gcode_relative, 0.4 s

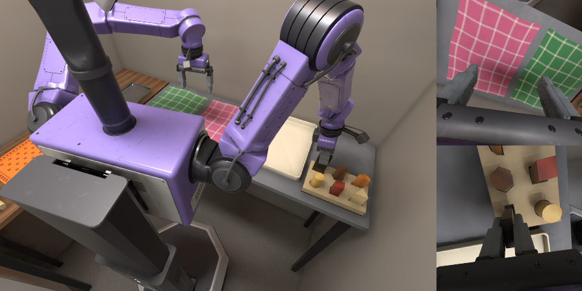R 330 -514 95, -5 -20 -98, -98 22 0, 18. L 424 -19 233, 0 0 -100, 0 100 0, 94. Base. Camera -206 -308 693, 62 21 -76, 30 -95 -2

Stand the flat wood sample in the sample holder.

T1 G91 G1 X-0.4 Y-0.3 Z-1.3 A0.0 B0.0 C0.0 S0.0
